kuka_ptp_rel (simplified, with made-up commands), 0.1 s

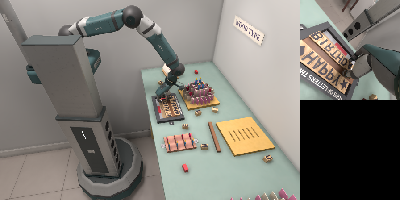R joints 89 69 79 59 163, 63 -476 31, 18 -14 -97, -25 95 -18, 18, tips 14 24 124, 15 71 126, 7 45 63. Torso joints 817. Base. Camera -833 -525 824, 74 12 -66, 11 -99 -5

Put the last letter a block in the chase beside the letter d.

PTP_REL {A1 0.00, A2 0.05, A3 -0.08, A4 0.04, A5 0.00}
GRIP(24.8)
SET_index({index_x 0.0, index_y 1.0, index_z -0.1})
SET_middle({middle_x 0.0, middle_y 0.0, middle_z 3.0})
